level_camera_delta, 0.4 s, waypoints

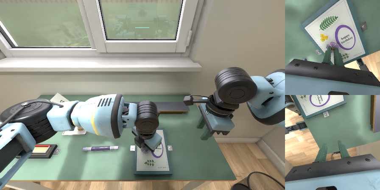R 223 357 216, 0 100 0, 9 0 100, 36. L 13 463 208, 0 100 1, 71 1 -70, 11. Base. Camera 499, 0 64 77, 100 0 0

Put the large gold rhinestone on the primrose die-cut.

R500500500 L499509500500501500515 B500500500
